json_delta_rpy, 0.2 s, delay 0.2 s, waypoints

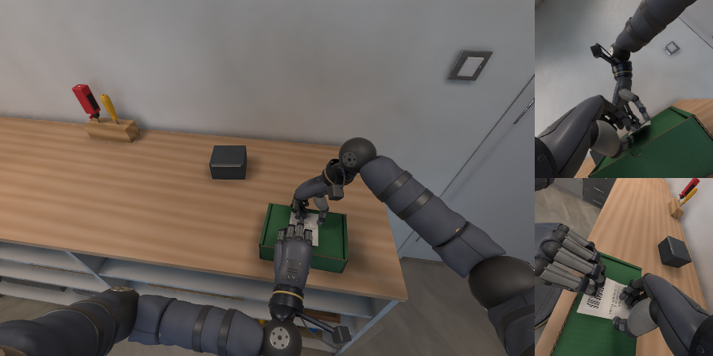R 517 -30 94, -17 -18 -97, 25 94 -22, 31, tips 15 24 125, 21 71 125, 5 69 125, -12 70 121, -28 72 109. L 443 -14 107, 82 -4 -57, -57 1 -82, 19, tips 15 -29 124, 21 -62 125, 4 -63 126, -12 -63 122, -27 -65 109. Base. Camera 128 15 619, 70 13 -70, 18 -98 0

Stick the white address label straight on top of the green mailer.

{"right": {"position": {"x": 1.3, "y": -3.6, "z": -9.7}, "rotation": {"roll": -0.6, "pitch": 0.5, "yaw": -0.5}, "grip": 0.39, "thumb": {"thumb_x": 0.2, "thumb_y": -0.2, "thumb_z": -0.2}, "index": {"index_x": 0.0, "index_y": 3.0, "index_z": 0.5}, "middle": {"middle_x": -2.0, "middle_y": 9.9, "middle_z": 4.1}, "ring": {"ring_x": -0.9, "ring_y": 5.5, "ring_z": 1.6}, "little": {"little_x": 0.1, "little_y": 0.1, "little_z": -0.1}}, "left": {"position": {"x": -19.6, "y": -0.6, "z": 2.1}, "rotation": {"roll": -0.1, "pitch": 0.3, "yaw": -0.1}, "thumb": {"thumb_x": -0.7, "thumb_y": -0.9, "thumb_z": -0.8}, "index": {"index_x": 0.0, "index_y": -0.1, "index_z": 0.0}, "middle": {"middle_x": 0.0, "middle_y": -0.4, "middle_z": 0.0}, "ring": {"ring_x": 0.0, "ring_y": -0.2, "ring_z": 0.1}, "little": {"little_x": 0.0, "little_y": -0.1, "little_z": 0.0}}, "base": {"forward": -0.1, "left": 0.0, "turn_left": 0.0}}
